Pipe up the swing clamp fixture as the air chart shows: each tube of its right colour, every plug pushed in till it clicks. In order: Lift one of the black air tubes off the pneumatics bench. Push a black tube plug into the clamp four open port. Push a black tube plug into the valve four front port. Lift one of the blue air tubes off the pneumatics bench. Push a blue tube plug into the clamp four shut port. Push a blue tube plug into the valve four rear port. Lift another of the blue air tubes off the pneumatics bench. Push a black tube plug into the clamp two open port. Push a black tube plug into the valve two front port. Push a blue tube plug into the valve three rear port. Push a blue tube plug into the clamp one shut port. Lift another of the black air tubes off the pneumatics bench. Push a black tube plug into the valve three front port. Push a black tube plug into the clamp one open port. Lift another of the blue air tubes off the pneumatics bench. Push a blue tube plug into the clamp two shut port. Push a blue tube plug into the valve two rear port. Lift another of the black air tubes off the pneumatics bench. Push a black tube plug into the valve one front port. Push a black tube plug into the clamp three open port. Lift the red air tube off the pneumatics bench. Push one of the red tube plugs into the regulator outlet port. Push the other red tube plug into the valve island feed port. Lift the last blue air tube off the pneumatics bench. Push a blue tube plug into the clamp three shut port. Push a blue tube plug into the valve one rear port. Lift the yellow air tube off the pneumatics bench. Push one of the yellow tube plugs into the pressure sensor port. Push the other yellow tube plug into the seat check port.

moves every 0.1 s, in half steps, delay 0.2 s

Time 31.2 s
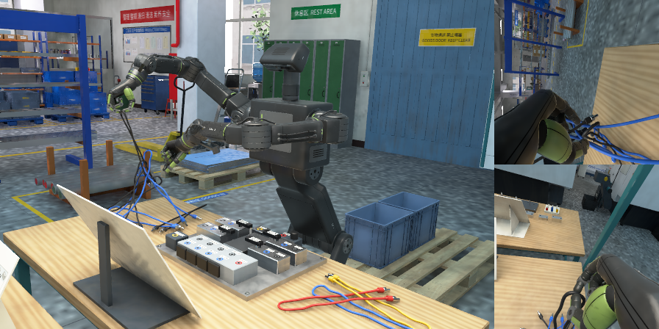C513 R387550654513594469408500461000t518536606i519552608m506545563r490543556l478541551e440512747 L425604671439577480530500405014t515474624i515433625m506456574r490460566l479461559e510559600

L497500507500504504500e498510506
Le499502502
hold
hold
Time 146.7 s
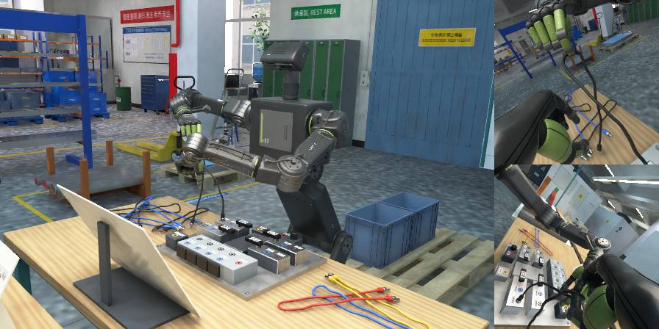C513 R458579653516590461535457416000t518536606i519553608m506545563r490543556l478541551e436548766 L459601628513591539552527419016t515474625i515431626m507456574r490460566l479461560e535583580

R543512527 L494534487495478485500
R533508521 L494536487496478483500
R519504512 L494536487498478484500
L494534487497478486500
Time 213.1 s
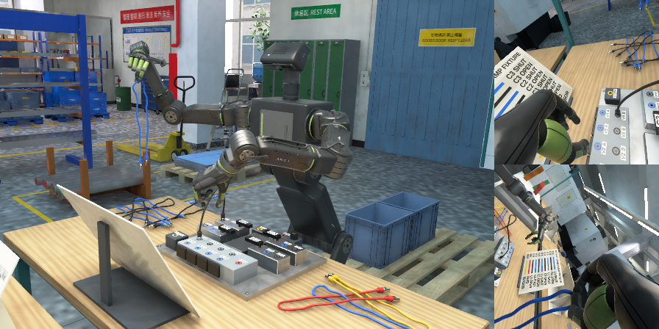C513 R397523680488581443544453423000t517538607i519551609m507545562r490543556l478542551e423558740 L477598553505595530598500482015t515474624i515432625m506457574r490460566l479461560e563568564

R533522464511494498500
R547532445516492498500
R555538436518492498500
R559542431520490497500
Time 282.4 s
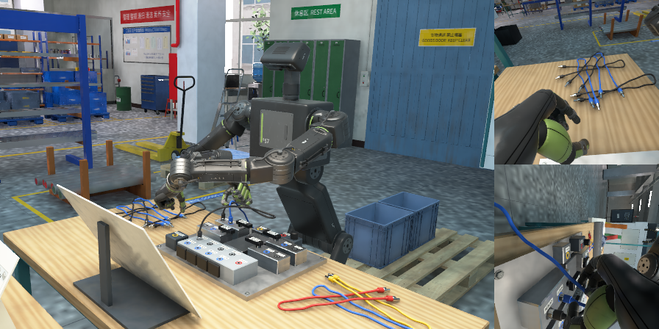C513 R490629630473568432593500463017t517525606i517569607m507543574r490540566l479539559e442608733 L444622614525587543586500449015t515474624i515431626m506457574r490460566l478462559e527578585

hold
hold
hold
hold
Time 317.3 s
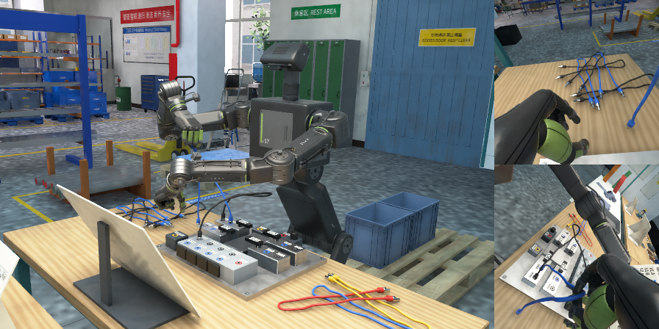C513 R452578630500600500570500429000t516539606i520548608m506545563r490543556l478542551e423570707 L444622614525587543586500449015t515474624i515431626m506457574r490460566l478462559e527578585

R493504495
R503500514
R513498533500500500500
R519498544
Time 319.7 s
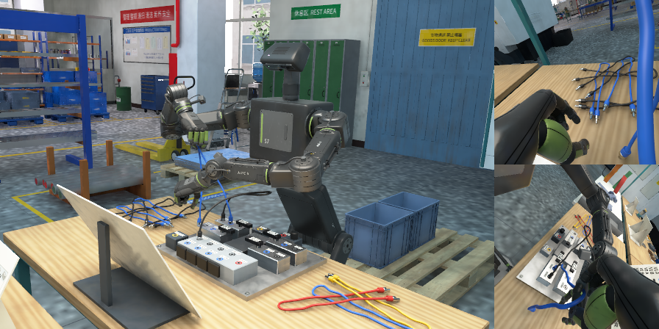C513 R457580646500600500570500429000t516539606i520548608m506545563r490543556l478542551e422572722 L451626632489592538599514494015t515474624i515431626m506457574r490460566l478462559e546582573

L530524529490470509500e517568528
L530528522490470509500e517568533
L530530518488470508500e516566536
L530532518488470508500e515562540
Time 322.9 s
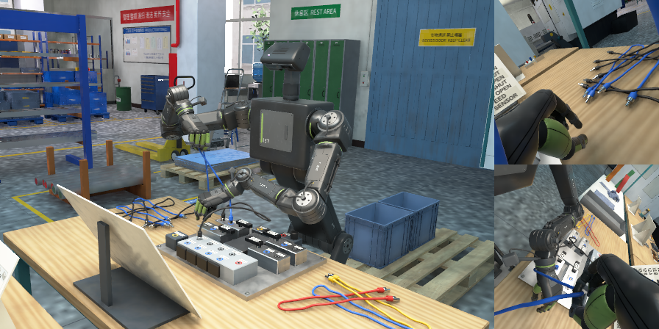C513 R458582646500600501571501429000t516540607i519550609m506545563r490543556l478542551e422572722 L461642644468593515589525537000t515465624i516443626m506457574r490460566l478462559e552611590

Lt500495500
Lt500495500
Lt500497499i500503499
Lt501489496i502513496m500500499r500500498l501499499
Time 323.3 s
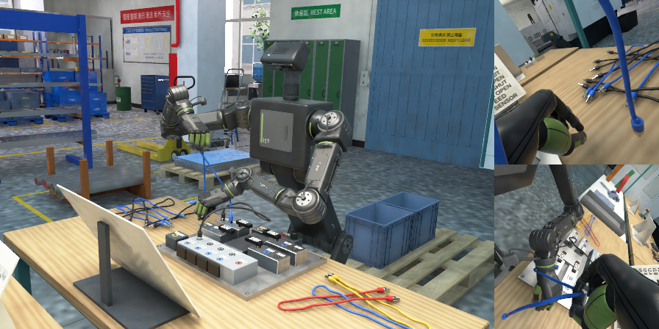C513 R458582646500600501571501429000t516540607i519550609m506545563r490543556l478542551e422572722 L461642644468593515589525537000t515461625i516447626m506457574r490460566l478462559e552611590

Lm500500497r500500497l501499497
Lt500496499i501505499m500500497r500500497
Lm500500497r500500497l500500498
Lt500496499i500501500m500500497
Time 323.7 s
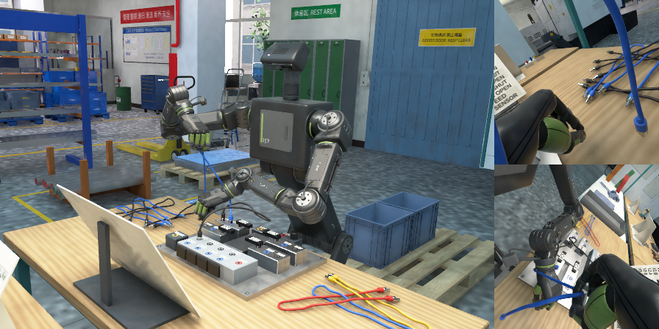C513 R458582646500600501571501429000t516540607i519550609m506545563r490543556l478542551e422572722 L461642644468593515589525538000t515460624i517450625m506457572r490460564l479461557e552611590

Lt501499499i500498500m500500499
Lt500507500i499490501m500500502r500500502l500500502
Lt500513500i498485500m500500505l500501502
Lt500513500i498485500l501501502
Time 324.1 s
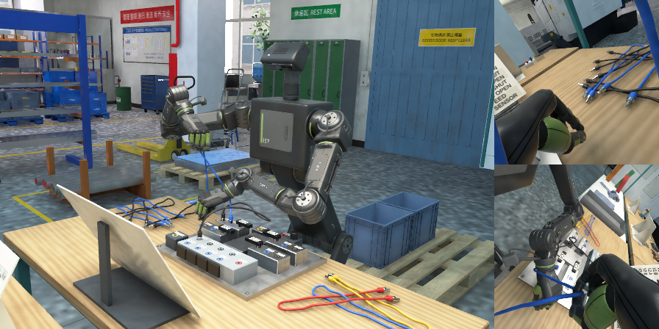C513 R458582646500600501571501429000t516540607i519550609m506545563r490543556l478542551e422572722 L461642644468593515589525537000t515461624i517448626m506457569r490460562l479461556e552611590

Lr500500502l500500502
Lr500500502
hold
hold
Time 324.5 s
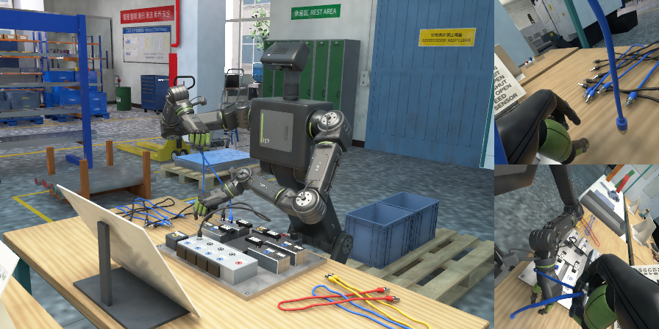C513 R458582646500600501571501429000t516540607i519550609m506545563r490543556l478542551e422572722 L461642644468593515589525537015t515474624i515432626m506457574r490460565l478461559e552611590

hold
hold
hold
hold
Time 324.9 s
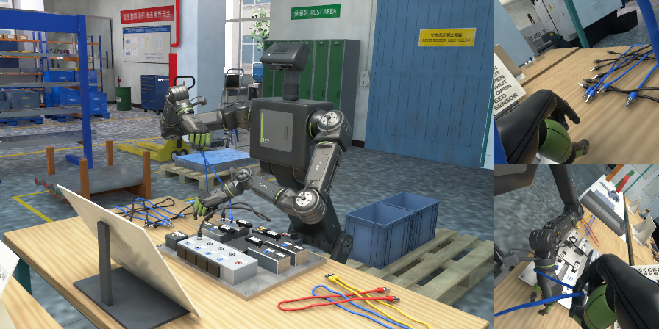C513 R458582646500600501571501429000t516540607i519550609m506545563r490543556l478542551e422572722 L461642644468593515589525537015t515474624i515432626m506457574r490460566l478461559e552611590

hold
hold
hold
hold
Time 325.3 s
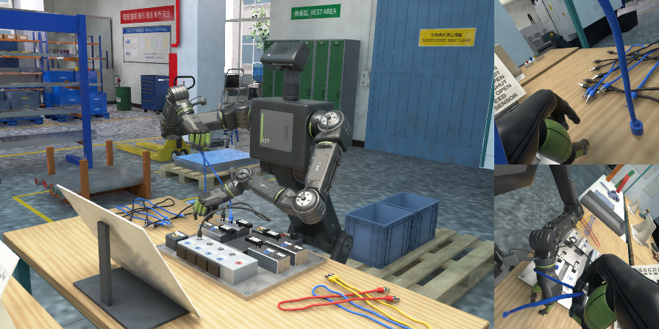C513 R458582646500600501571501429000t516540607i519550609m506545563r490543556l478542551e422572722 L461642644468593515589525537015t515474624i515432626m506457574r490460566l478461559e552611590

hold
hold
hold
hold
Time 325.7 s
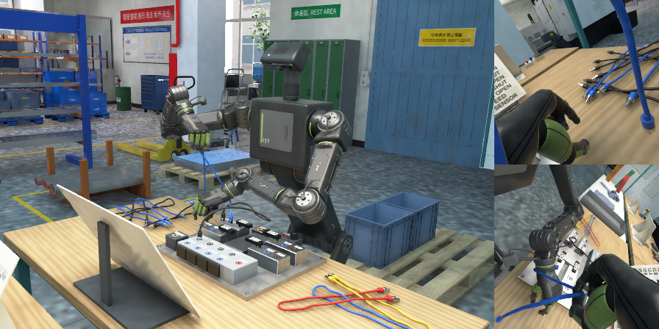C513 R458582646500600501571501429000t516540607i519550609m506545563r490543556l478542551e422572722 L461642644468593515589525538015t515474624i515432626m506457574r490460566l478461559e552611590

hold
hold
hold
L514504497e509510505
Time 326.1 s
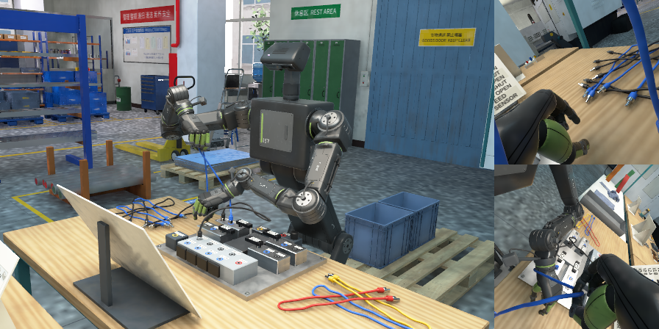C513 R458582646500600501571501429000t516540607i519550609m506545563r490543556l478542551e422572722 L461642644468593515589525537015t515474624i515432626m506457574r490460566l478461559e552611590

L521490480e517500489
L514464469e513490484
L503438465e502480479
L490414464e485466477
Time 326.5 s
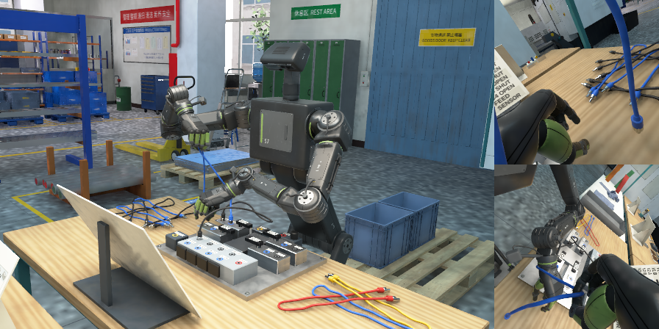C513 R458581646500600500570501429000t517540606i519550609m506545563r490543556l478542551e422572722 L463639641468594514589525538015t515474624i515432626m506457574r490460566l478461559e554608586

L485406466494498504500e475456475
L485424473502510501500
L487454478508520497500
L488470480510528495500
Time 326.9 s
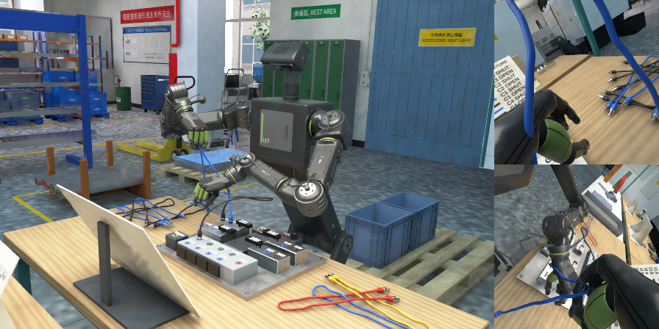C513 R457580646500600500570500429000t516540606i519549608m506545563r490543556l478542551e422572722 L461620633465593512589528536015t515474624i515432626m506457574r490460566l478461559e551599580

L490478481511532494500
L488484480511532494500
L486492480512532492500
L485500477512532492500
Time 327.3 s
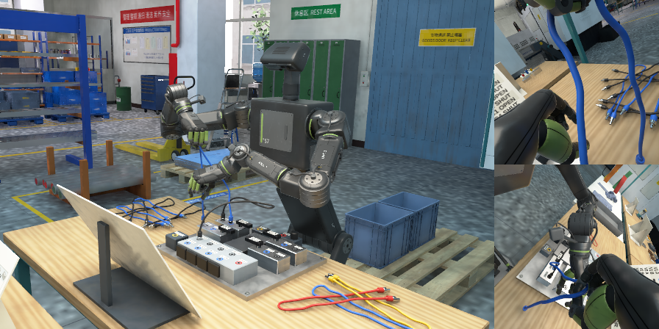C513 R457580646500600500570500429000t516540606i519549608m506545563r490543556l478542551e422572722 L458616630475593526596521517015t515474624i515432626m506457574r490460566l478461559e554589574

L486506480512532492500
L488512480510532491500
L488514482508532490500
L489516485508532490500
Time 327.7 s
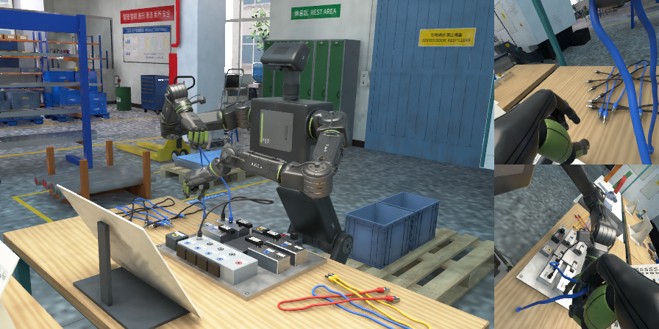C513 R457580646500600500570500429000t516540606i519549608m506545563r490543556l478542551e422572722 L455617626490592538599514494015t515474624i515432626m506457574r490460566l478461559e553582571

L489518489509534488500
L490518492507534488500
L490518492505534487500
L490518492505534487500
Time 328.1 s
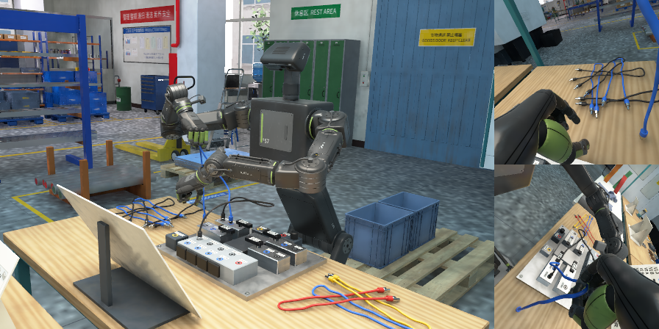C513 R457580646500600500570500429000t516540606i519549608m506545563r490543556l478542551e422572722 L453621623508589544595506470015t515474624i515432626m506457574r490460566l478461559e545582574

L492516493504534489500
L497510497502522494500
hold
hold
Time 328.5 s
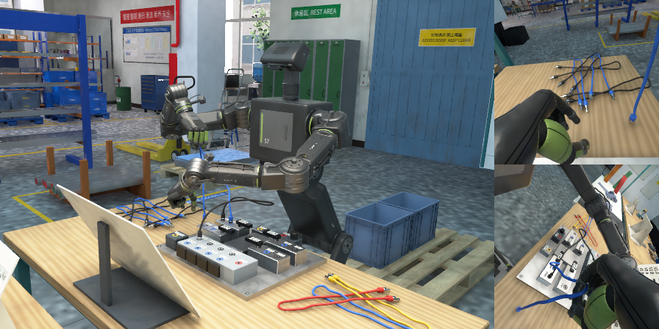C513 R457580646500600500570500429000t516540606i519549608m506545563r490543556l478542551e422572722 L451625622524587544587501450015t515474624i515432626m506457574r490460566l478461559e535583580

hold
L508508518498504499500
L511520539498508499500e490506509
L512530556498512499500e483510515
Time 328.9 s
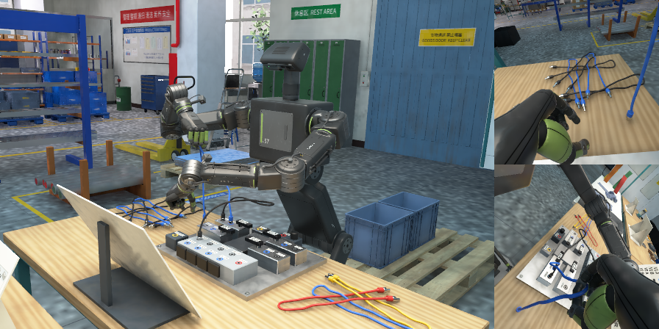C513 R457580646500600500570500429000t516540606i519549608m506545563r490543556l478542551e422572722 L452625622525587543586501449015t515474624i515432626m506457574r490460566l478461559e534583581

L513534565496516499500
L516540575496518499500
L517542577496520499500
L519540572496518499500
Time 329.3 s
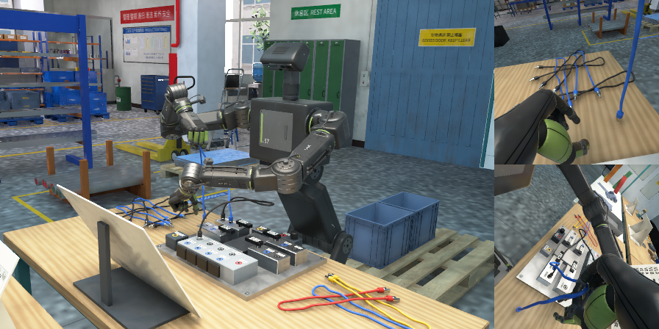C513 R457580646500600500570500429000t516540606i519549608m506545563r490543556l478542551e422572722 L455633637531587537579498439015t515474624i515432626m506457574r490460566l478461559e531587585

L522534564498516499500
L527526553498512499500
L529518541499506502500e500510504
L527510530499502502500
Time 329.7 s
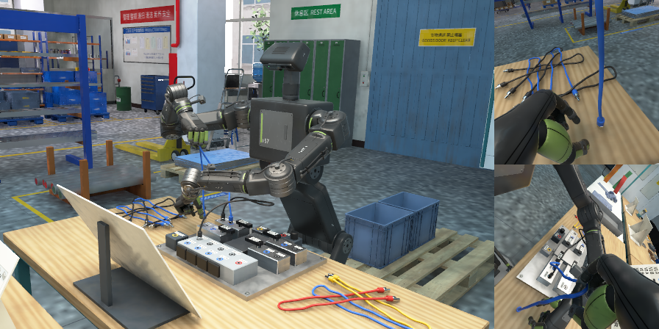C513 R457580646500600500570500429000t516540606i519549608m506545563r490543556l478542551e422572722 L458641650536588532572496430015t515474624i515432626m506457574r490460566l478461559e528591591

L524504520
L515500510
hold
L502498501
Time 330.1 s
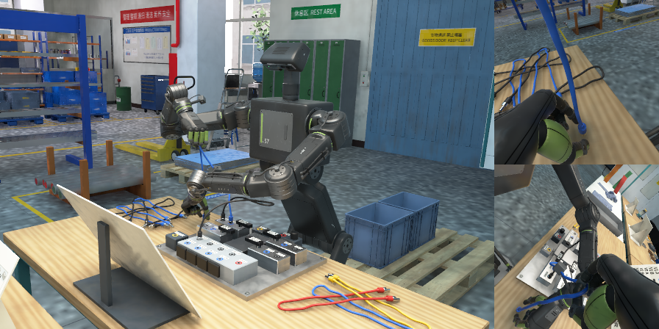C513 R457580646500600500570500429000t516540606i519549608m506545563r490543556l478542551e422572722 L463643655536588531570496429015t515474624i515432626m506457574r490460566l478461559e529592590

hold
hold
L500494500
L501492498t500494500i500505500
L501494498
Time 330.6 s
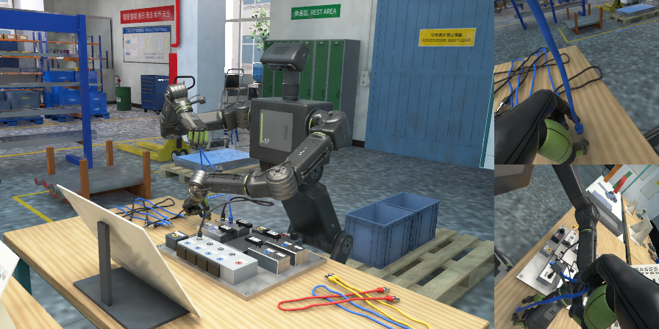C513 R457580646500600500570500429000t516540606i519549608m506545563r490543556l478542551e422572722 L463643656536588531570496429015t515474624i515432626m506457574r490460566l478461559e529592590

Lt500494500i500506500
Lt500496500i501506500
Lt500496500i501506500
Lt500496500i501506500
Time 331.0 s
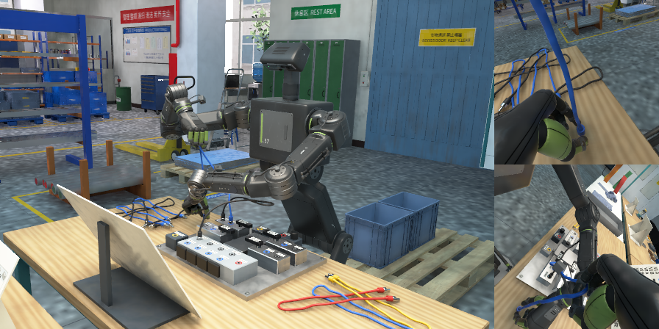C513 R457580646500600500570500429000t516540606i519549608m506545563r490543556l478542551e422572722 L463643655536588531570496429005t515468624i515438626m506457574r490460566l478461559e529592590

Lt500499499i500503499
Lt501491497i502510496m500500499r500500499l501500499
Lt502483494i503518493m500500497r500500497l501500497
Lt502477491i504522490
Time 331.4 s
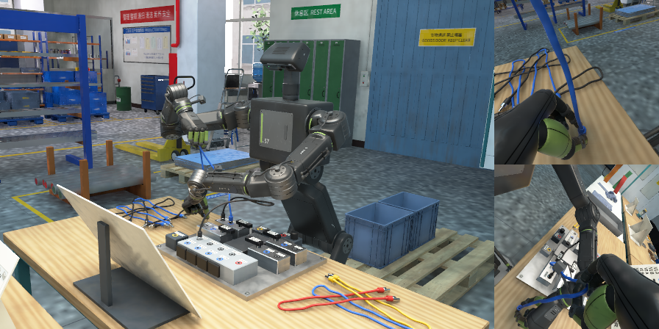C513 R457580646500600500570500429000t516540606i519549608m506545563r490543556l478542551e422572722 L463643655536588531570496429003t515467624i516442626m506457574r490460566l479461559e529592590

Lt502477491m500500497r500500497l501500497
Lt502476491i504522490m500500497r500500497l501499498
Lt503476491i504523490m500500497l501499498
Lt503476490m500500497r500500497l500500498
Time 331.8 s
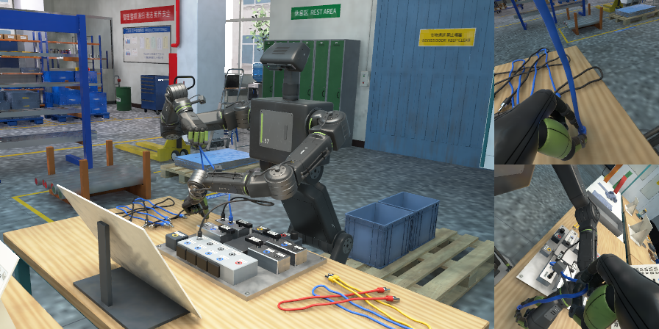C513 R457580646500600500570500429000t516540606i519549608m506545563r490543556l478542551e422572722 L463643655536588531570496429001t515465624i516443625m506456569r490460561l479460555e529592590

Lt503476490m500500497l500500498
R505494498 L502494501i503524489m500500497r500499497l500500498
R515480489 L503476499i503525488m500500497l500499498
R526466476 L502454494t504477490
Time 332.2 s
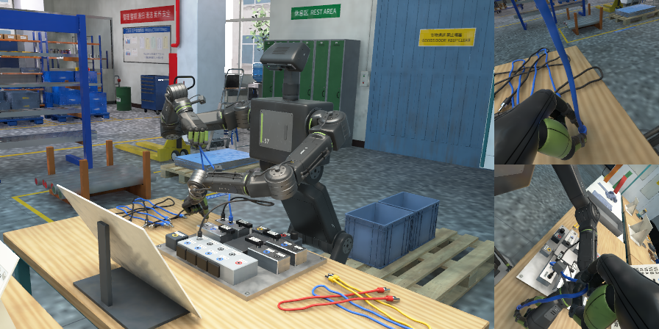C513 R457580646500600500570500429000t516540606i519549608m506545563r490543556l478542551e422572722 L463643655536588531571496429000t515464624i517442626m506456566r491460559l479460553e529592590

R535460460 L497440475502492501500m500499498r499499499l500499499
R539460449 L490434453502484501500
R546466443 L485442434502482501500
R547472441 L480452424502480501500i505524489r500499499l500499499e515468472
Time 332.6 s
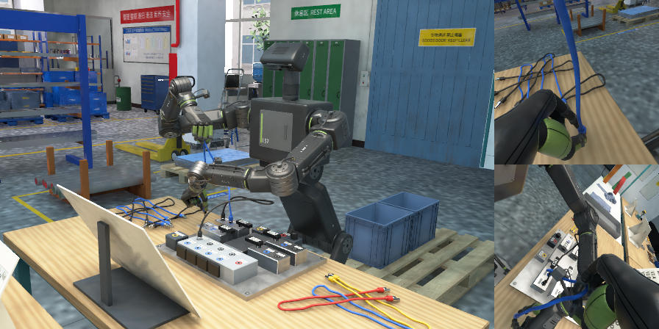C513 R463572638500600500570500429000t516540606i519549608m506545563r490543556l478542551e422567709 L462631650534588533574496433001t515465624i516442625m507455563r490458557l479459551e531587585

R545478445 L478462419500480500500
R545482451 L477466416500480500500
R541488460 L478468414502480501500
R535492466 L478468414501480503500
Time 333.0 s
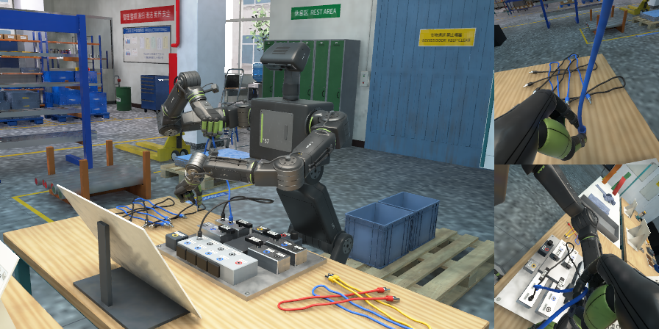C513 R474567625500600500570500429000t516540606i519549608m506545563r490543556l478542551e425563694 L455622631528588539585497447001t515464624i516442625m507455563r490458556l478458550e535581580

R525494473 L479468415500480500500
R518498477 L479468417500480500500
R509500478 L477468416499480502500e498476493
R502500477 L479470415499480502500e500474494
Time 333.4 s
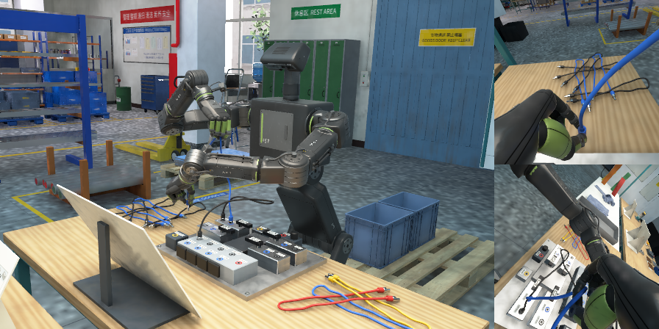C513 R478566619500600500570500429000t516540606i519549608m506545563r490543556l478542551e428561686 L451616614522587543591498458001t515464624i516442625m507455563r490458556l478458550e537577577

R497500475 L486474413499480502500e500478494
R494502472 L494482410500480500500
R493506467 L505492410500478500500
R490506464 L518504410499478502500
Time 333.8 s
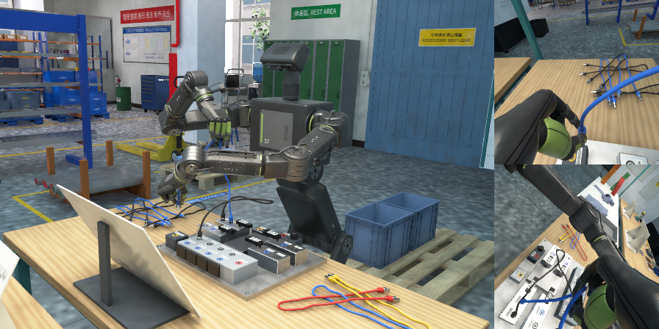C513 R478567613500600500570500429000t516540606i519549608m506545563r490543556l478542551e429561683 L447611595514588546596499473001t515465624i516442625m507455563r490458556l478458550e537573575

R493508458 L530514413499480502500
R492510454 L538522418500480500500
R495514453 L542526426500480500500t502483493r500499500
R495514451 L541526432499482502500e536508486
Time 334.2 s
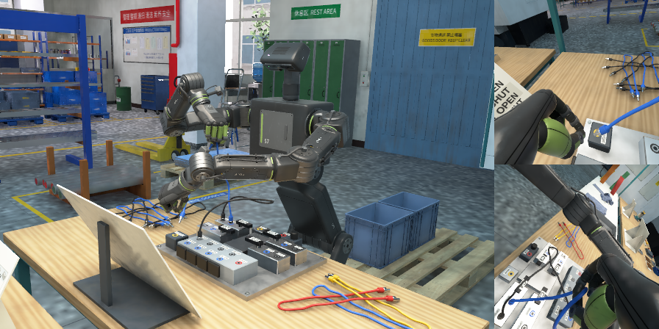C513 R475570604500600500570500429000t516540606i519549608m506545563r490543556l478542551e432561678 L451614576506587548599499488000t516458622i517449623m507455563r490458556l478458550e544574572

R496512462 L531520452499488502500t499502503i499497503m500501511r500502510l501503509
R498506482 L514506480t500501503r500503510
R500500500 Lt500499502i500501501
Lt501495499i501506498
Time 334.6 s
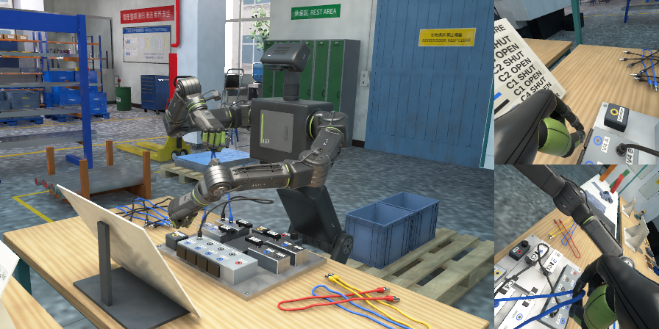C513 R475572595500600501570501429000t516540606i519549608m506545563r490543556l478542551e436561673 L457618564501587549600501498000t515460624i516446626m507457572r490460564l479461557e550575570

Lt502485494i503517493m500500498r500500498l500499499
Lt502487495i503514495m500500497r500500497l501500497
Lt501496499i501505499m500500497r500500497l501500497
Li501504499m500500497r500500497l501500497
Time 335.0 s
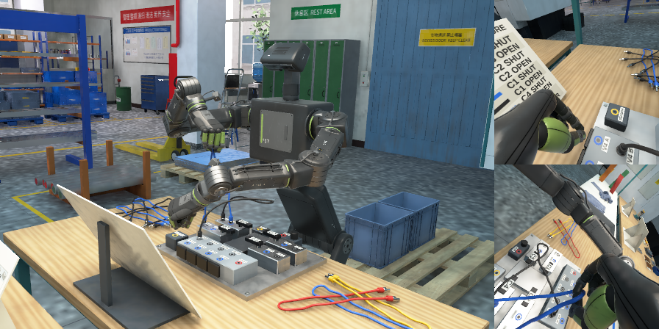C513 R474572596500600500570500429000t516540606i519549608m506545563r490543556l478542551e435561673 L457618565501587548600500497000t515458624i518449626m507456571r490460564l479461557e550575570

Lm500500497r500500497
Lt500495498m500500497r500499498l500499499
Lm500500499
hold
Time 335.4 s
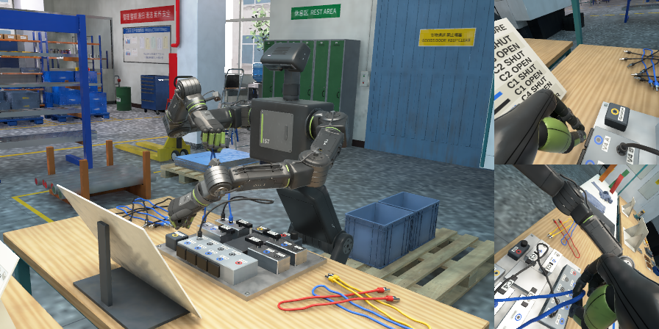C513 R474572596500600500570500429000t516540606i519549608m506545563r490543556l478542551e435561673 L457618565501587548600500497000t515460625i518449626m507456568r490460561l479460555e550575570

hold
R490496515 L487496516500504500500t501498499i500500499m500500501r500500501l500500501
R474494535 L467492535500510500500t500506500i499492501m500500504r500500502l500500502
R460494549 L450490556500516500500t500513500i498483501m500500506r500502503l500500503
R450494556 L444494573500518500500t500513499i498482500r500501503
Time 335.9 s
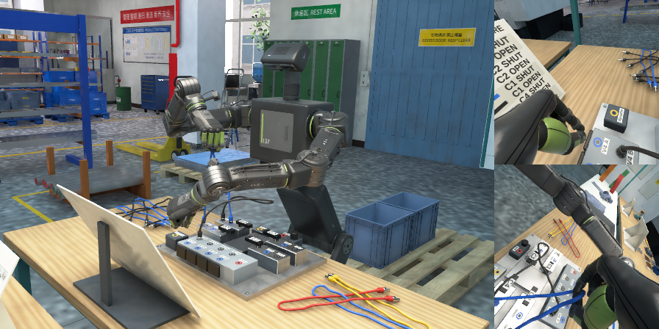C513 R472572598500600500570500429000t516540606i519549608m506545563r490543556l478542551e433561676 L454618568503587549600501494000t515462624i518449625m507456569r490459562l479460556e545575571

R450496556 L455504588501520498500t500509500l500500502
R453500555 L472514594501522498500i499495499r500500502
R452504552 L492522591500522500500r500500502l500501501e480516518
R451510548 L506526584502520501500r500499501e494518510
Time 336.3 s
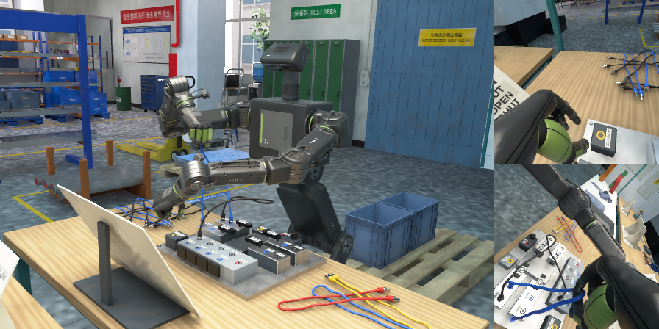C513 R460572612500600500570500429000t516540606i519549608m506545563r490543556l478542551e428564686 L444620588512587548597500477016t515475624i515432626m507456574r490461565l479460559e534576578

R454518547 L513522567502516501500l500501501
R459522546 L511518554502512501500
R467520541 L509512533500506500500
R476518534 L505504515500502500500t500499500
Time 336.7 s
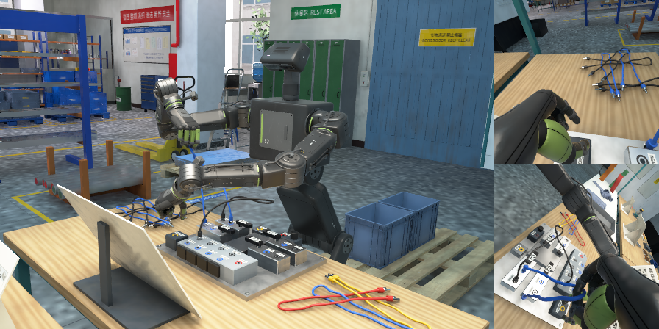C513 R451576621500600500570500429000t516540606i519549608m506545563r490543556l478542551e424568698 L446624600517587547594500467016t515475624i515432626m507456574r490460566l479461560e534580579

R488510521
hold
hold
R504498500
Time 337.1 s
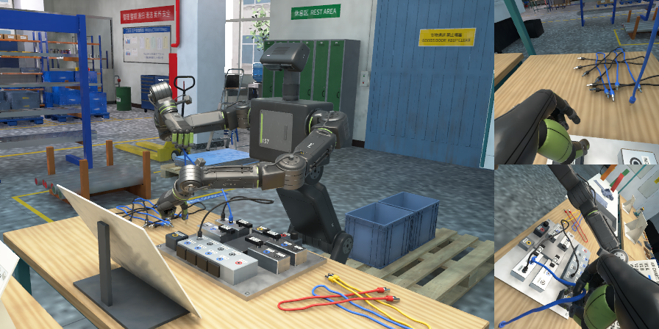C513 R447578626500600500570500429000t516540606i519549608m506545563r490543556l478542551e423570703 L446625602517587547594500466015t515474624i515432626m507456574r490460566l478461560e535581579

hold
R502498501
hold
hold
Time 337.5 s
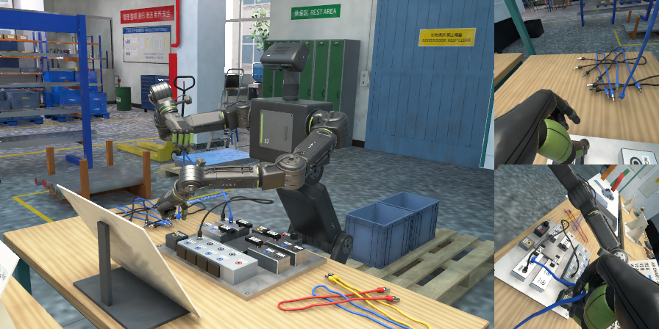C513 R447579625500600500570500429000t516540606i519549608m506545563r490543556l478542551e423570703 L446625602517587547594500466015t515474624i515432626m507456574r490460566l478461560e535581579

hold
hold
hold
hold
